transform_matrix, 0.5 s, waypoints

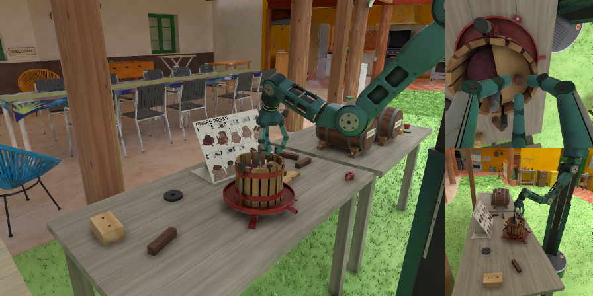R 331 -392 240, -5 14 -99, 7 99 14, 29, tips 0 -23 153, 20 11 152, -20 11 152. Base. Camera 787 550 619, -26 -91 -34, -96 28 -1
matrix: -0.996 0.072 -0.046 0.331 0.065 0.988 0.143 -0.392 0.056 0.140 -0.989 0.240; gripper: 0.029; thumb: 0.000 -0.023 0.153; index: 0.020 0.011 0.152; middle: -0.020 0.011 0.152
base: 0.000 0.000 0.000

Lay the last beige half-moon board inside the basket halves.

matrix: -0.965 0.200 0.169 0.283 0.203 0.979 0.001 -0.435 -0.165 0.036 -0.986 0.258; gripper: 0.034; thumb: 0.000 -0.025 0.153; index: 0.022 0.013 0.153; middle: -0.022 0.013 0.153
